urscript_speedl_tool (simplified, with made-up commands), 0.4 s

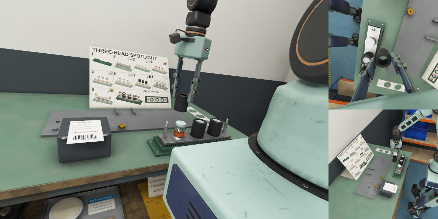R 86 123 548, 0 100 0, -81 0 59, 46. Base. Camera 291, 5 33 94, 99 -15 0

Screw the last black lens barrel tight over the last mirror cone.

speedl(in_tool([0.084, -0.059, 0.000, 0.01, 0.00, -1.64]), a=5)
rq_move(183)
set_base([0.000, 0.000, 0.000])
